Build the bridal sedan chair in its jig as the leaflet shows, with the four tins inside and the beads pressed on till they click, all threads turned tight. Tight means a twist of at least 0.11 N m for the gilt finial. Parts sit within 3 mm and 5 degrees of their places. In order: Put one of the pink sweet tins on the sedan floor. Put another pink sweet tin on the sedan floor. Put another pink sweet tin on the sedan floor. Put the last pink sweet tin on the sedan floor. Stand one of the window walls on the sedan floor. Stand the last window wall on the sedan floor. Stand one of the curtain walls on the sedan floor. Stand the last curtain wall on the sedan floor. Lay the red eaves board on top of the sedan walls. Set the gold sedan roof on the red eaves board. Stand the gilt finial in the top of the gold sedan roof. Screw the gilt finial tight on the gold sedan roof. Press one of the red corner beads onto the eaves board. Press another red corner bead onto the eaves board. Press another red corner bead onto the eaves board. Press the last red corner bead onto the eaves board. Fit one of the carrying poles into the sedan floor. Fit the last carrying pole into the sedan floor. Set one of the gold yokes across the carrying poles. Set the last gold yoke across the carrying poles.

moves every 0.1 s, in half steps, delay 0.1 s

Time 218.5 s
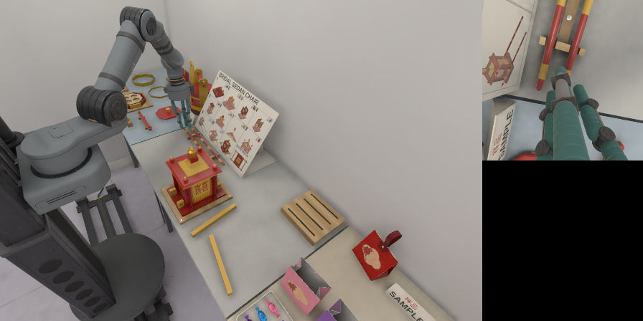C544 R444677489511598483507482402028e423561463

hold
hold
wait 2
R503500499
hold
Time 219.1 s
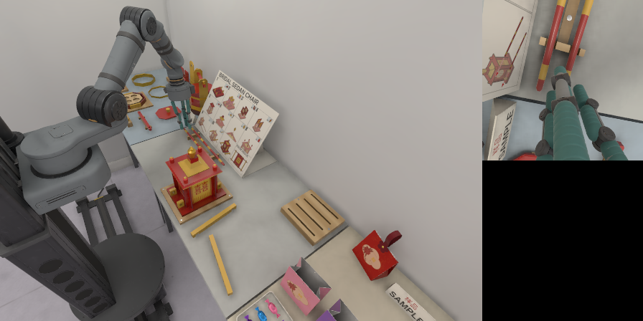C544 R444677489511598483507483402028e424561463

hold
hold
R501514498
R502528494
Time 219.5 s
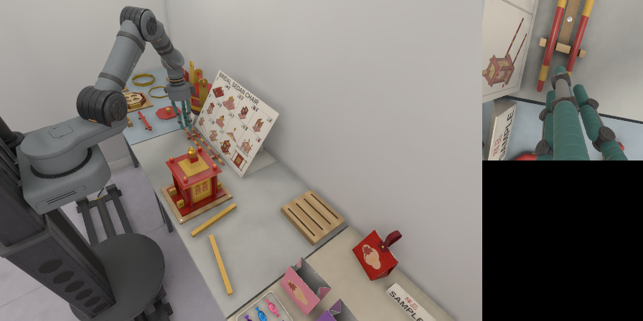C544 R444677488511598484507483402028e424561463

R503532492
R503526497
R501516498
R500504500501500498500
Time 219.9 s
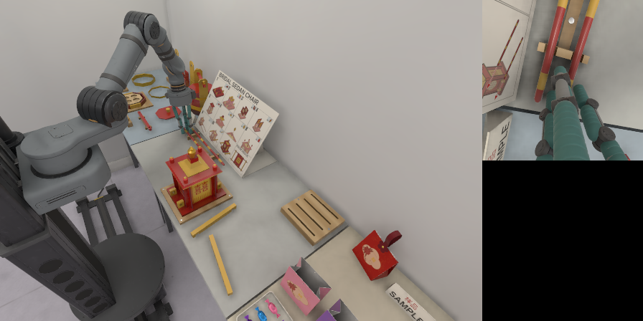C544 R444683487511598483507483402028e425564464

hold
R500500500500500500485
hold
hold
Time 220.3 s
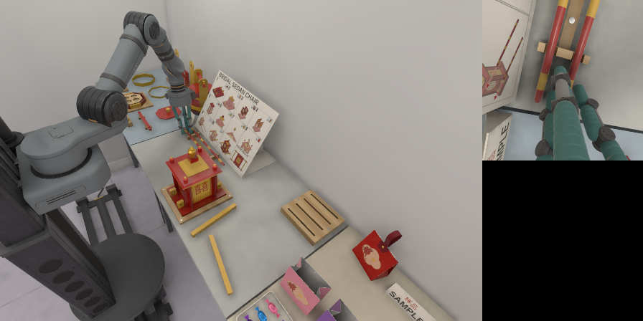C544 R444683487511598483507483402026e425564465

hold
hold
hold
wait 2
R499482502
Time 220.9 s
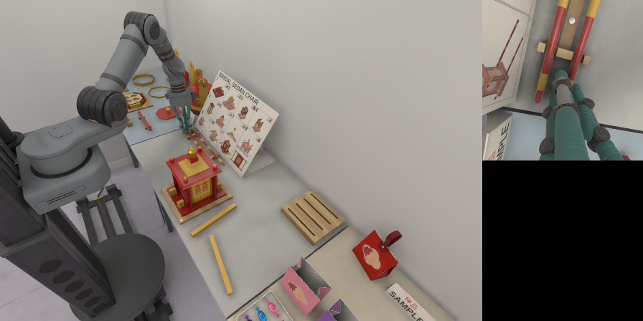C544 R445683487511598483507483402017e425564465

R496466505
R492468510
R489474513
R491460514
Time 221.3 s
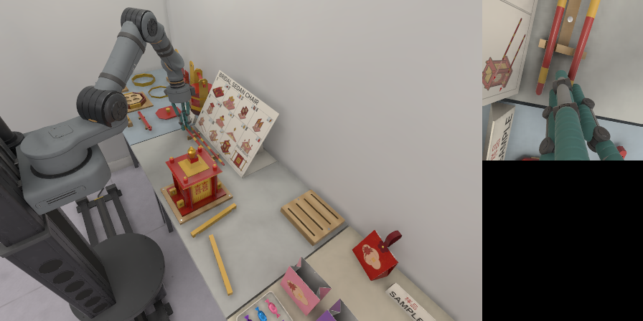C544 R444678488511598484507483402017e424561463

R495436509
R497414503
R493406495
R472428484
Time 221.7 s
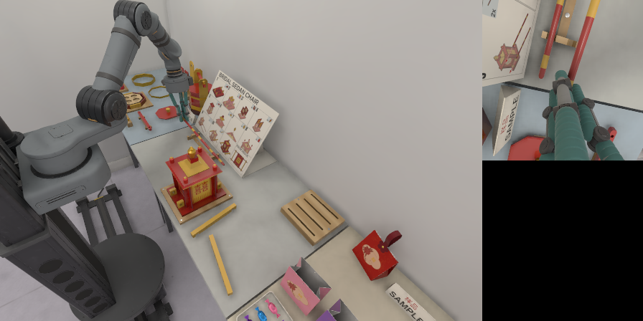C544 R442665490511598484507483402017e421555459

R448456469
R424480458
R410494449
R403502444e454472467
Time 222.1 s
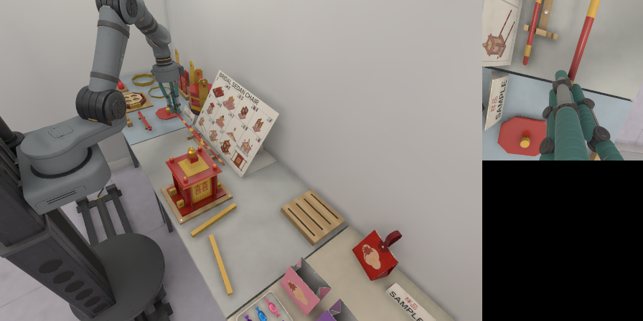C544 R432654485511598484507483402017e414545451

R403502444
R407508446
R409522451
R424550458
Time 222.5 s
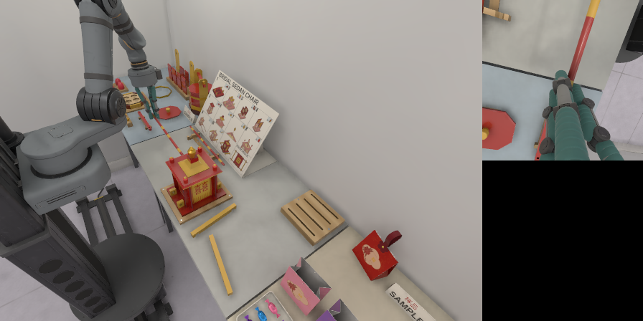C544 R412655473512598484507483402017e403539444

R442574467
R467588473
R487588476
R510564467
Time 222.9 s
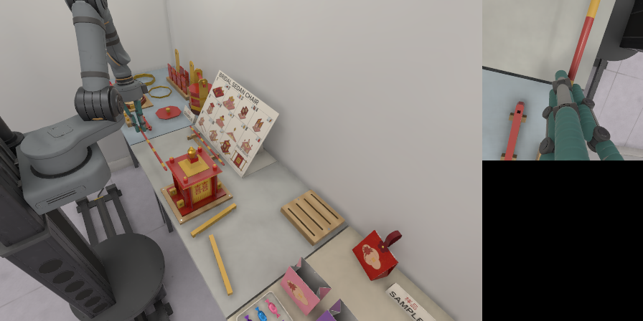C544 R399669465512598483507482402017e395544452

R524534456
R529510455
R524502464
R513500481
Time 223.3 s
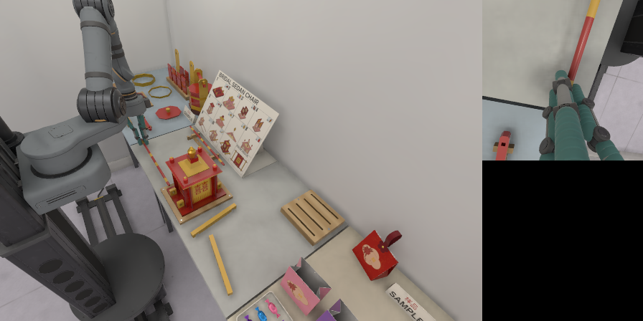C544 R403678457511598484507483402017e397548455

hold
hold
hold
R504502495e505502491
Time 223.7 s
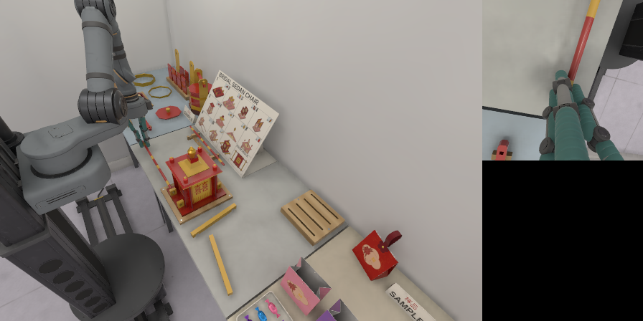C544 R405678455511598483507483402017e398548454

R506502489e509506486
R508500488e511504487
R508500488e510500489
R508502488e509500493
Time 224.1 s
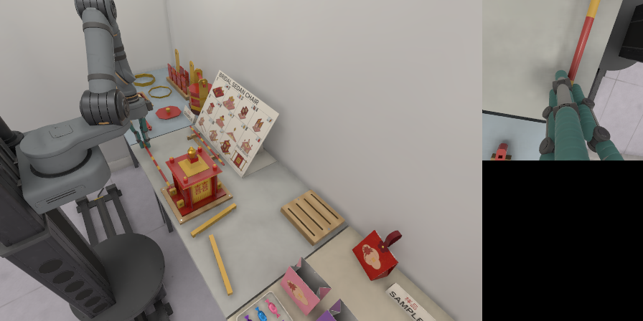C544 R406678453511598483506483402017e400548452

R507500487e506498489
Re503498492
R503500497
hold
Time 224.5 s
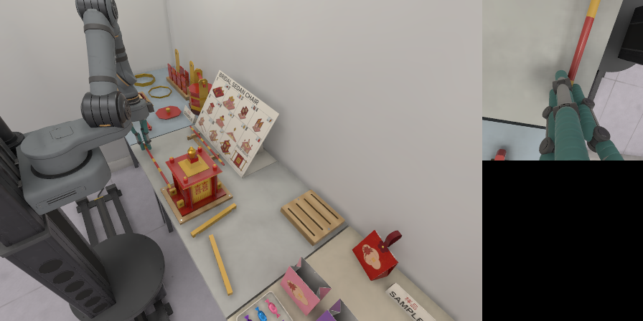C544 R407678451511598484507483402017e401548450

hold
R510500484500498500500
R520500469e519498471
R527498461e526498463
